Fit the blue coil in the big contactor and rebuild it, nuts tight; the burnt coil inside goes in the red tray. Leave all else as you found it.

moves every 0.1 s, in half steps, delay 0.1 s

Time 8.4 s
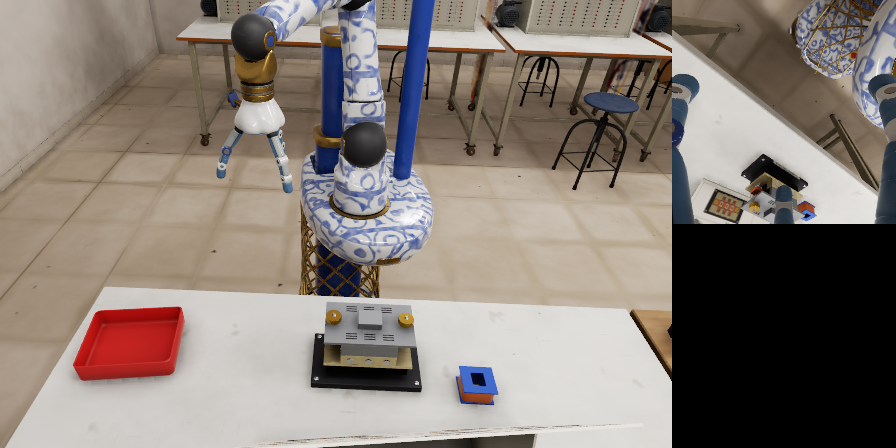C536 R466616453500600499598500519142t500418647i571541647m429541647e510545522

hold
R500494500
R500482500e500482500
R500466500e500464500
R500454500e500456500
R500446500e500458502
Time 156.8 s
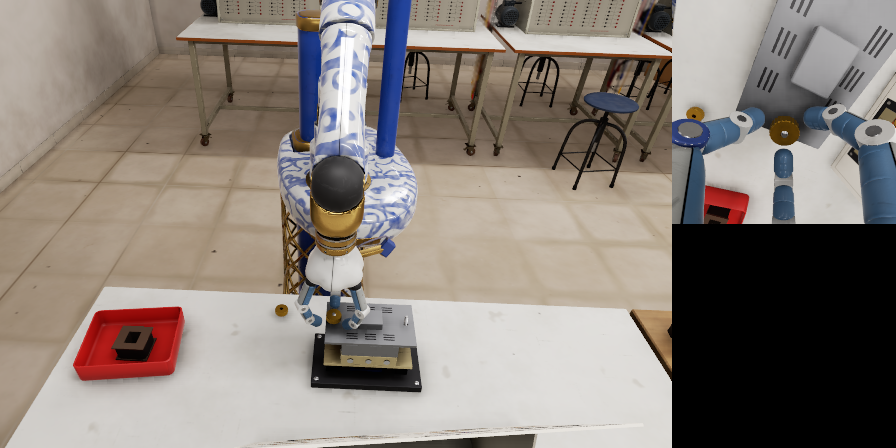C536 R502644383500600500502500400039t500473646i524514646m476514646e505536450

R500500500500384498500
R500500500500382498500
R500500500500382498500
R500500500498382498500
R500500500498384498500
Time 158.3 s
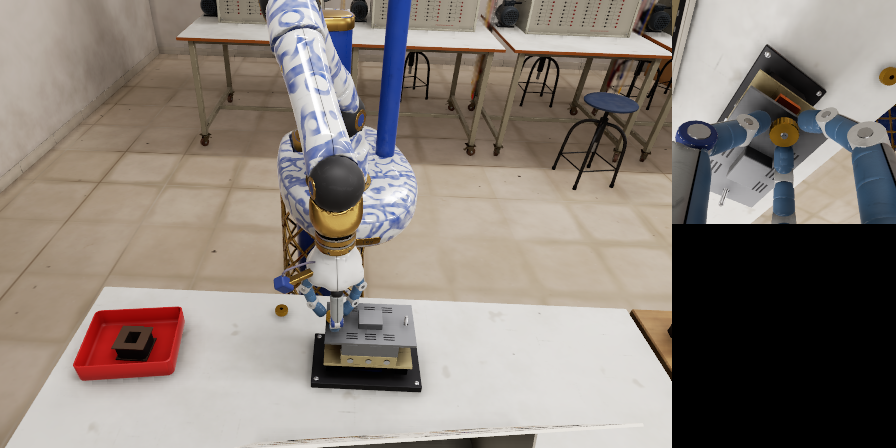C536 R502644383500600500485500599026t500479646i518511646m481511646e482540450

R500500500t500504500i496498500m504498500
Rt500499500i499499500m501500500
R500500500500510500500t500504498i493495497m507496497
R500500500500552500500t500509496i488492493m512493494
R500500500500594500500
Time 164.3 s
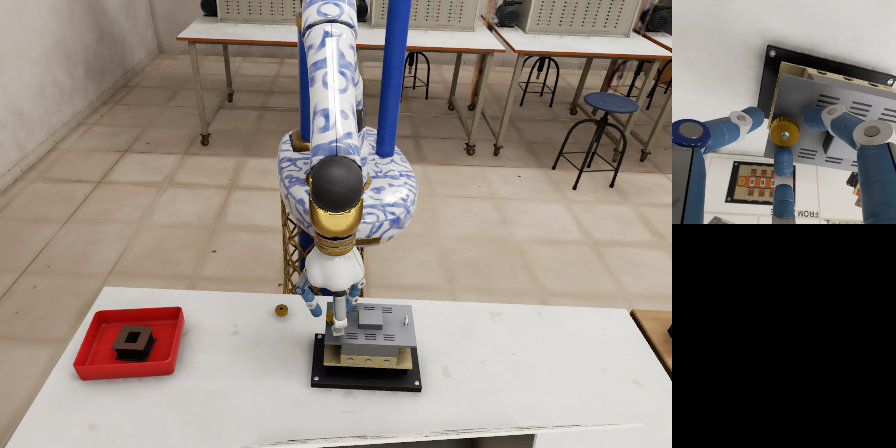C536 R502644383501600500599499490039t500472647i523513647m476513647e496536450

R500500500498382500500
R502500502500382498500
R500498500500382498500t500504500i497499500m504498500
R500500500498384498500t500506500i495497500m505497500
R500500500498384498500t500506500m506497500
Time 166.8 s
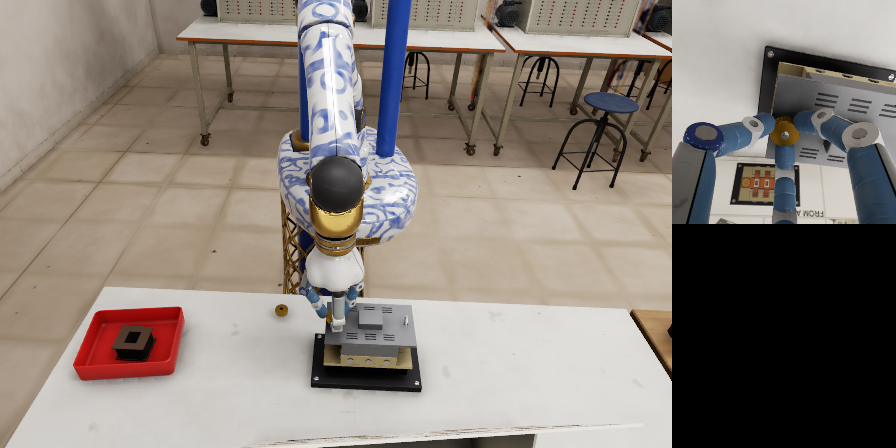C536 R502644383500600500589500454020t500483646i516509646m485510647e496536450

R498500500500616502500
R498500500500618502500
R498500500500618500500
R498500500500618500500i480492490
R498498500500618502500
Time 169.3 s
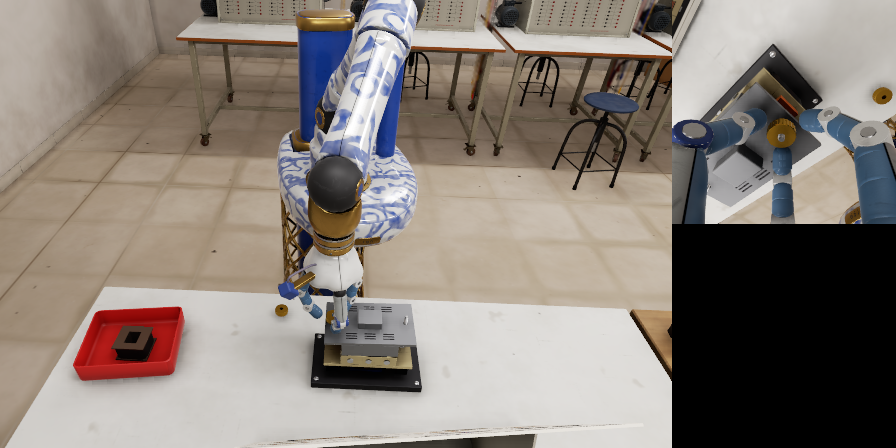C536 R502644383501600500473500596035t500474647i521512646m477512647e523539449

R500490500500484500500m500501500
R500476502500466500500
R498458504500438500500
R494450508500412500500
R478464524500398498500
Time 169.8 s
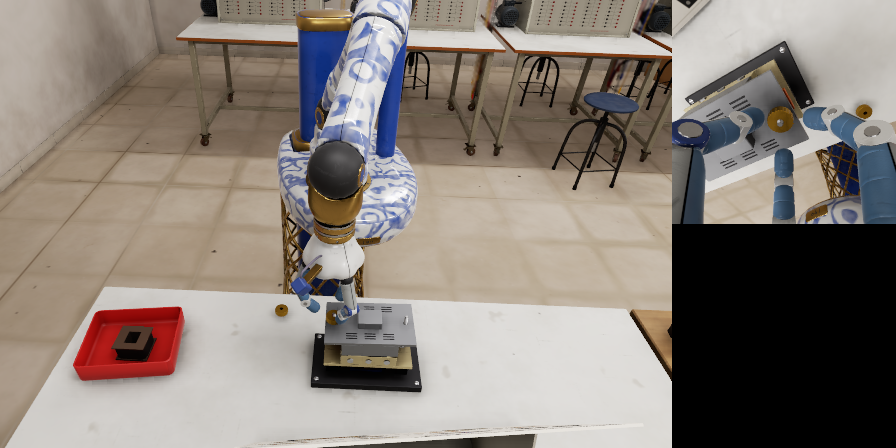C536 R502638383500600500441500581039t500473646i523513647m476514647e521537452

R461484541500390498500
R453500553500388498500
R451510557502388500500
R453522553500388500500
R457534549500388498500
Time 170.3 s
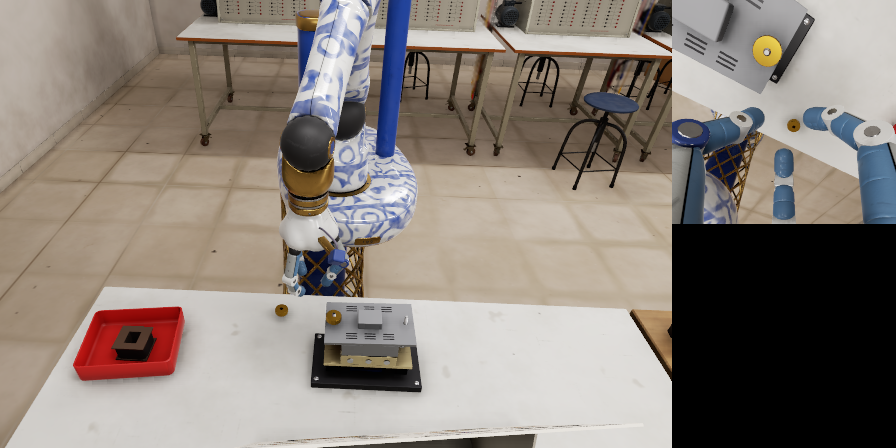C536 R491636396500600499401500490039t500473646i523514647m476514647e510530461

R461548545502388498500
R465556539500388500500
R469562536500388500500
R472564534500388500500
R476564528500392498500
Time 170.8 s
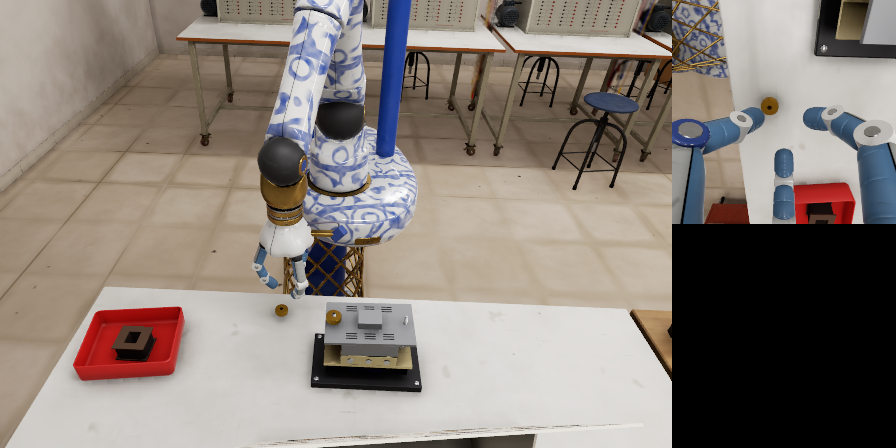C536 R481651407500600500460500408039t500473646i523514647m476514647e501530461

R480560524500402498500
R486544516498426500500
R494528510498454500500
R498514504500478500500
hold
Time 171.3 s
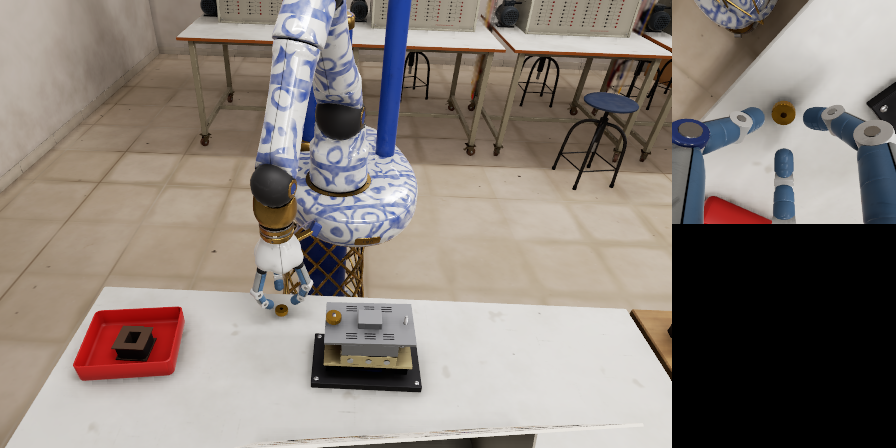C536 R477663412500600500527500404039t500473646i523514647m476514647e493534455

hold
hold
hold
R498510498
R498522498
R498530498
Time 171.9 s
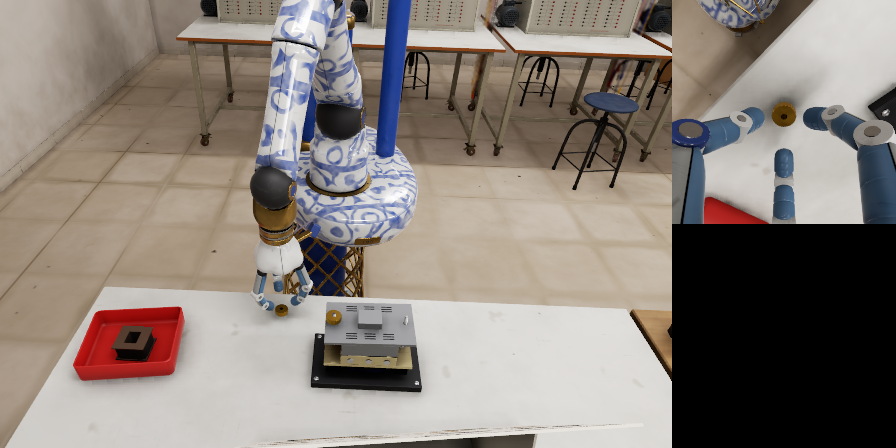C536 R477664412500600500528500404039t500473646i523514647m476514647e492534454

R500530500t500502500i498498500m503499500
R500524500t500505500i496497500m504497500
R500518500i495497500m504497500
R500510500t500504500i495498500m504497500
Rt500504500i495498500m505498500
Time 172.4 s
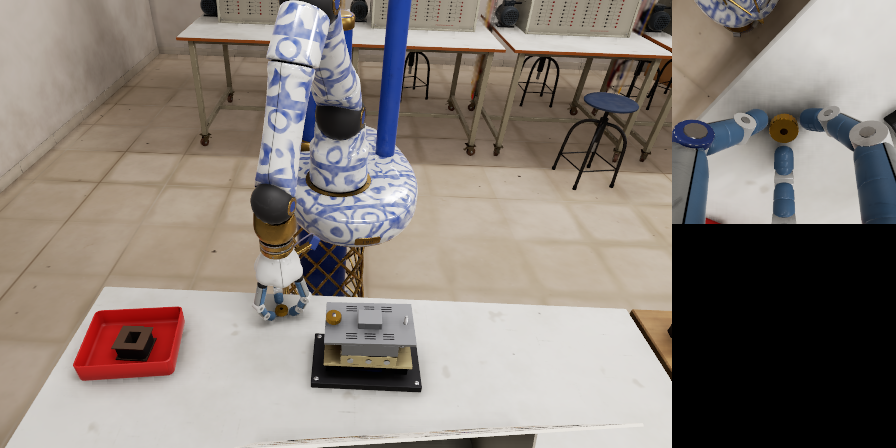C536 R476672411500600500528500404030t500477646i519511647m479511647e490538448

Rt500504500i495497500m505498500
Rt500505500i495497500m505498500
Rt500501500i499499499m501499500
R500498500t500506497i491495495m508495496
R500490500t500512494i484490490m515491491
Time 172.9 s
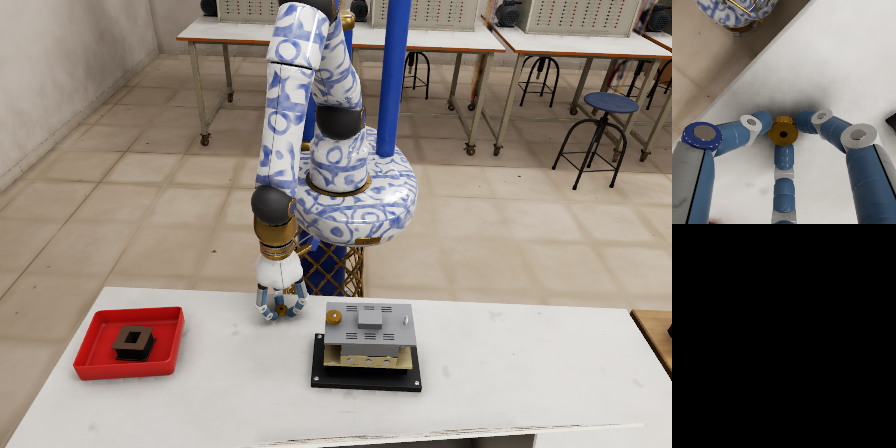C536 R476672411500600500528500404023t500480647i517510647m483510647e490538448

R500476500t500514493i482489489m518490489
R500454500t500511495i486491492m514493492
R500440500m514493493
R500444500t500511495i486491492m515493492
R498456498t500513494i484489491m517491491
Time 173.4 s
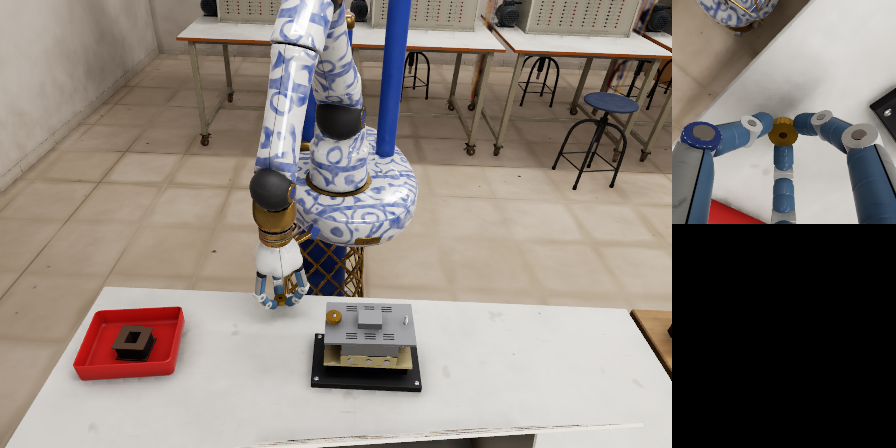C536 R476661411500600500528500404020t500481646i515509646m484509646e493532457

R498476498t500514493i482488489m519490489
Rt500510495i487491493m514493493
hold
hold
R506492498500486500500
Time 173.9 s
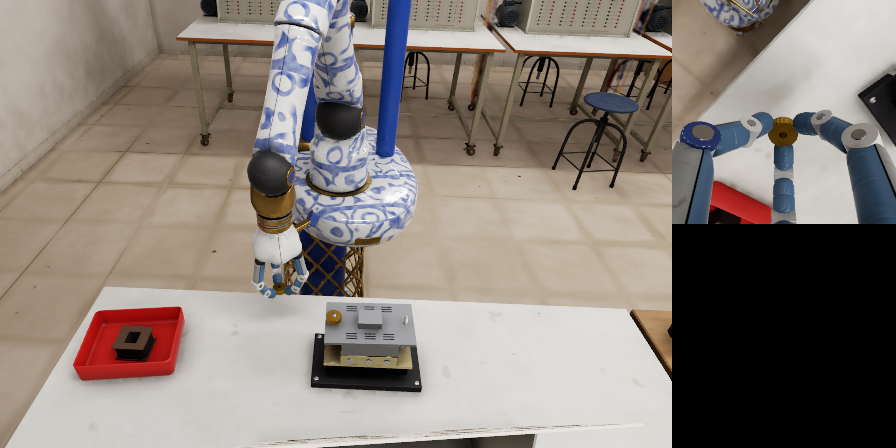C536 R476657411500600500528500404020t500481646i515509646m484509646e494531459

R514482492500468500500
R526468486500444500500
R536456483500422498500t500512495i485491492
R542448477498406498500t500513494i484490491m516491491
R546444475498398498500t500515493i482489489m518490489
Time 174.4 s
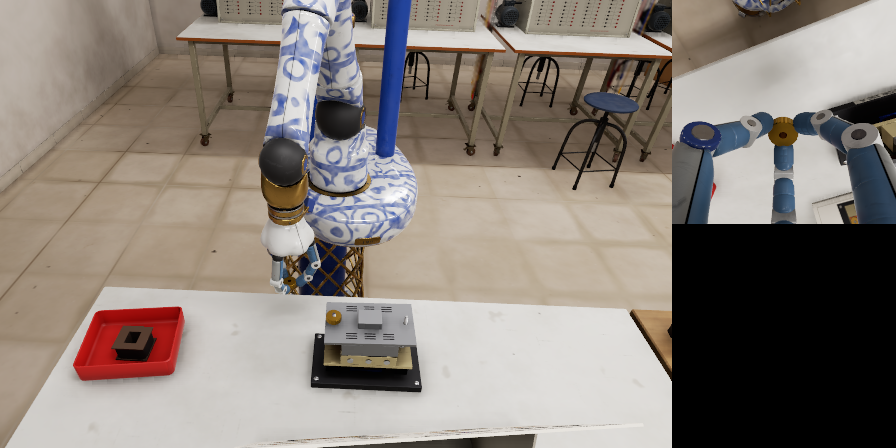C536 R483649408500600500570500429020t500481646i515509646m484509646e495529463

R548444473500396500500i481488489m519490489
R550448473500396500500
R556460471500396498500
R560470467500396498500
R565484465500396498500
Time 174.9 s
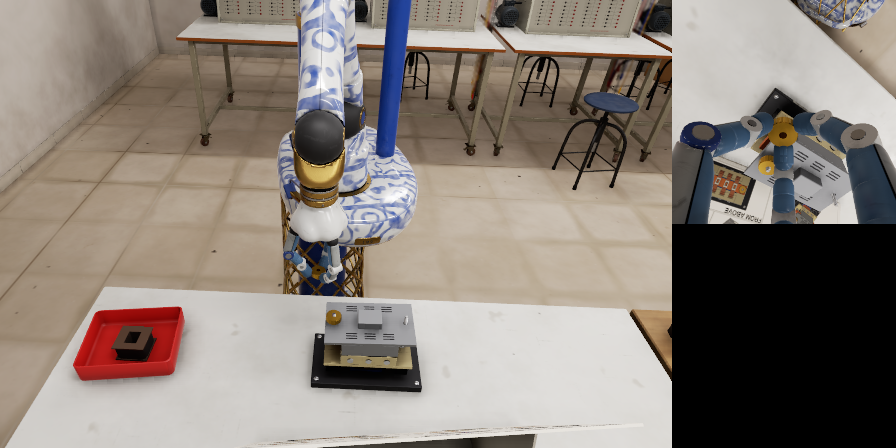C536 R497635400500600500598500519020t500481646i515509646m485508646e497527468

R569494465500396498500
R571498463498396498500
R571498463498394498500
R571496463498394498500
R569496465500398498500
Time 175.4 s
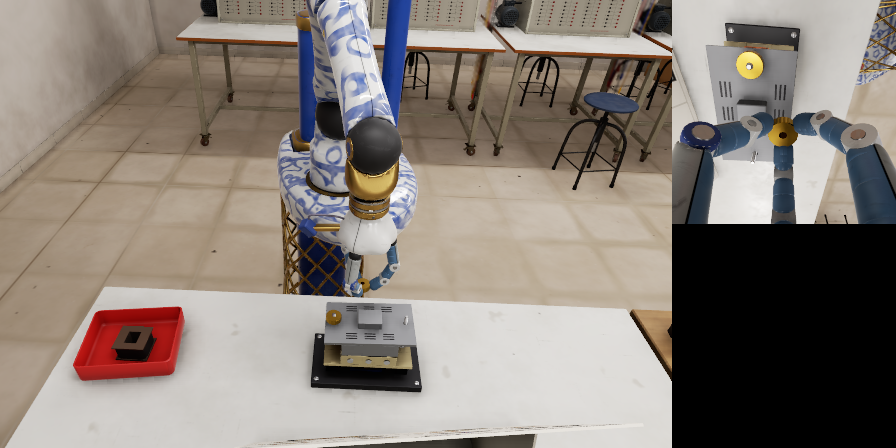C536 R516634390500600500537500593020t500481646i515509646m485508646e497531459

R564498467500402498500
R558498469498412498500
R544498477498436498500
R528498486498460500500e482520476
R512498494498480500500e476514486
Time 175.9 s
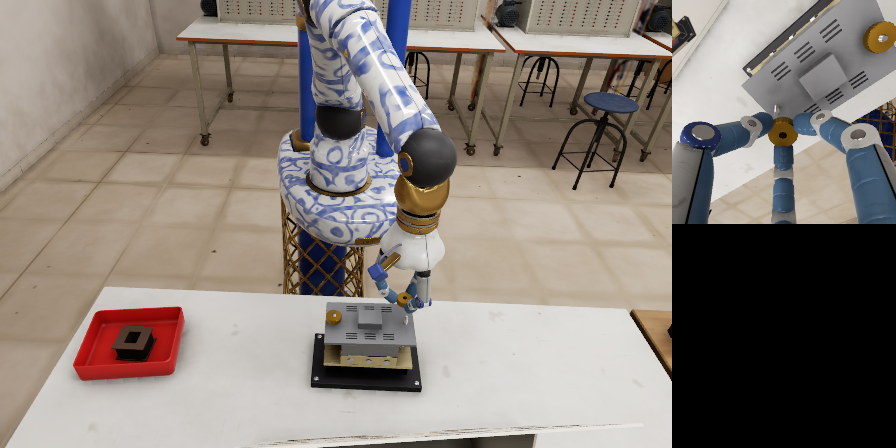C536 R531633382500600501462499593020t500481646i515509646m485508646e497537448

Rt500513494i485489491m516492491e488506496
Rt500511495i488491493m514494493
R500500500
R498502500i487491493
R500512502m513493493
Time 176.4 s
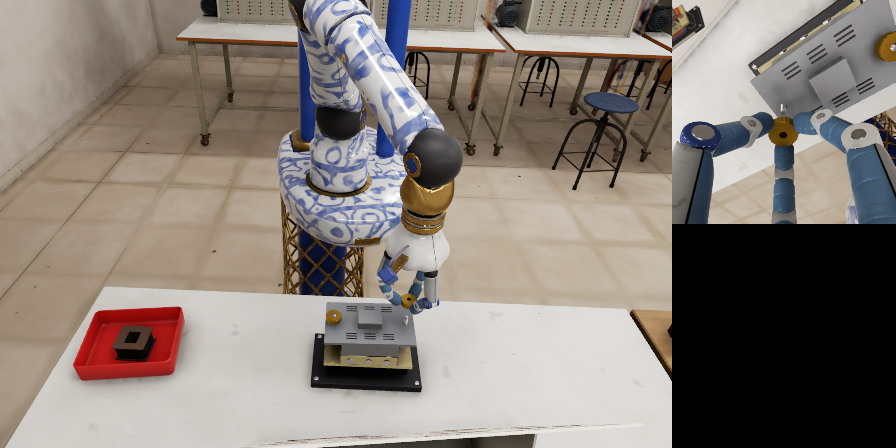C536 R532633382500600500457500590020t500481646i516509646m485509646e494539447

R502522502e490508490
R502526500e482514484
R500528500e480518484
R500524502500500498500e484516486
R500516500e488510490
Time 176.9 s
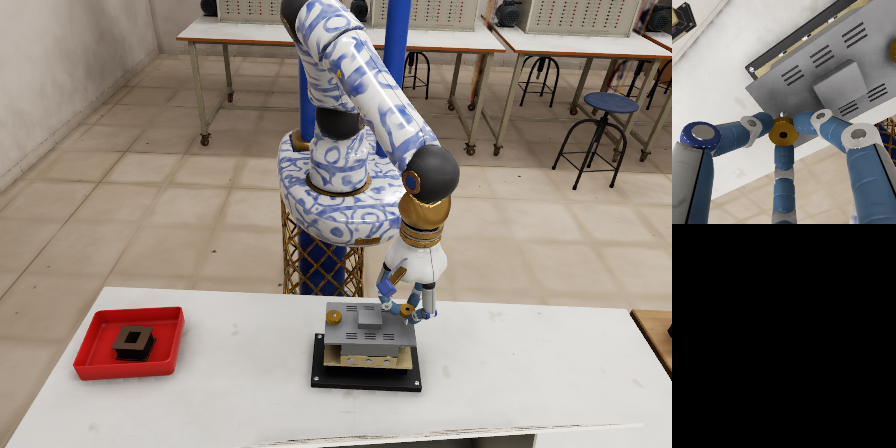C536 R532640382500600500457500590020t500481646i516509646m485509646e490543443

R500508500e494506494
hold
hold
hold
R500504500i486492493m512493494
R500510500
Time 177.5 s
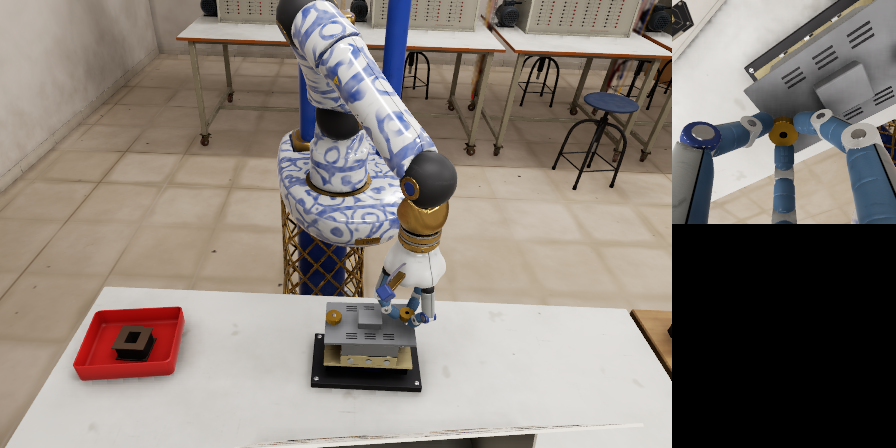C536 R532641382501600500457500590020t500481646i516509646m485509646e490544442

R500514500t500510495i487492493
R500512500500508500500
R500506500500548502500t500510496i488492494m512494494
R500502500500594502500t500509496
R500502500500614500500t500511496i486491493m513492493
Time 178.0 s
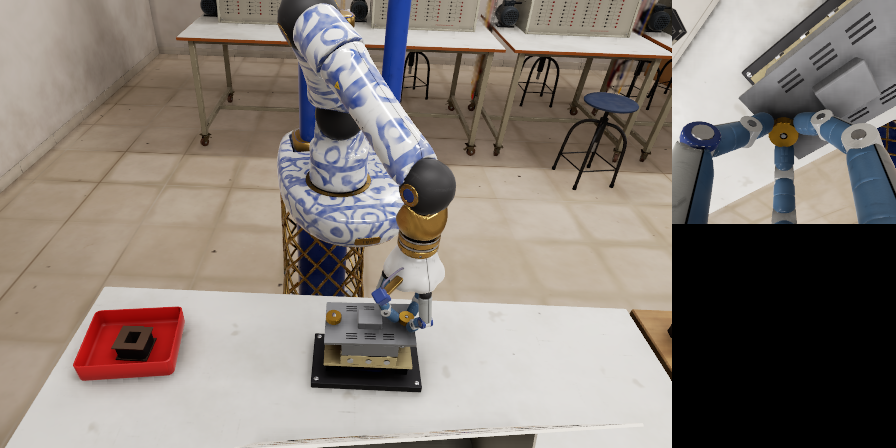C536 R532644382500600500481500598020t500482646i515509646m485509646e493543442

R498502500500618500500t500512495i484490491m515491492
R498502498502620502500t500513494i483490490m516490491
R500502498502620502500
R500502498500620502500
R498502498500618502500i483489490
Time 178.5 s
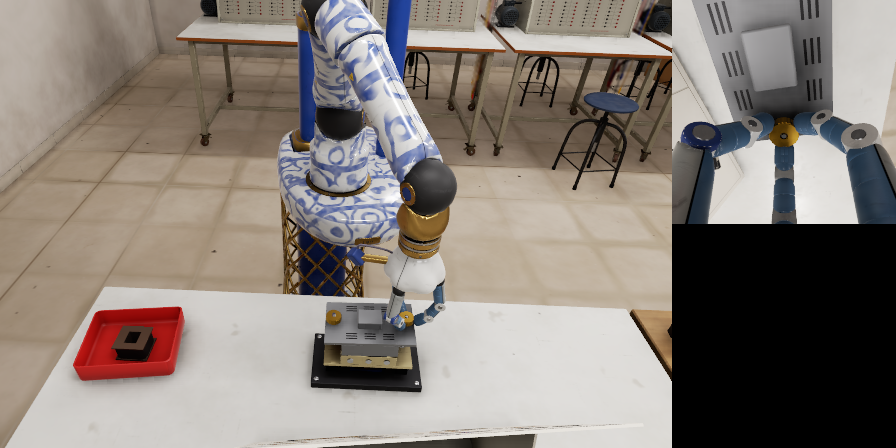C536 R532644382500600500580500561020t500482646i515509646m485509646e502540445

R498502498500620500500
R498502498500618500500
R496502498502618502500
R496502498502620502500
R496504498500620502500
